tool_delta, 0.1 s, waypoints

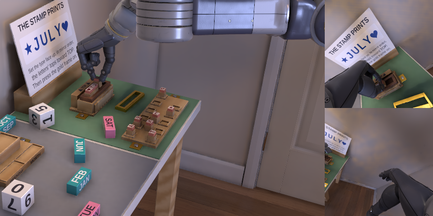R 208 300 1375, 0 100 0, -81 0 59, 96, tips 15 -12 123, 21 106 124, 4 106 125, -13 107 122, -28 104 102. L -106 576 1156, 4 100 -1, 95 -4 -32, 1, tips 15 -34 124, 16 -57 126, 6 -45 63, -10 -42 56, -22 -42 51. Camera 1451, 4 49 87, 100 -9 0

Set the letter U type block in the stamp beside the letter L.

R500500500500500500500 L499496504492500496499t501489497i502512496m500501501r499500501l500500500
